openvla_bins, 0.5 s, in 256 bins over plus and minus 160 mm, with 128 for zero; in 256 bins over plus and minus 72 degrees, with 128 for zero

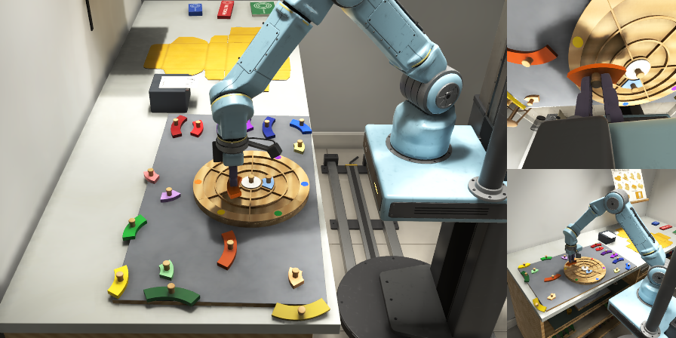R -45 24 1250, 0 82 57, -10 -57 81, 13. Base. Camera 859, 0 -81 -58

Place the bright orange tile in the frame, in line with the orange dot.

105 110 192 128 130 129 0 128 128 128
